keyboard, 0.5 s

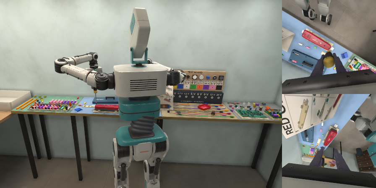R -104 470 1465, -66 73 -16, 24 0 -97, 44. L -380 488 1434, -1 100 0, -80 -1 -60, 35. Base. Camera 712, 1 35 94, 100 -2 0

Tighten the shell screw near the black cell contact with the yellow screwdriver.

L> d2 e23 x34
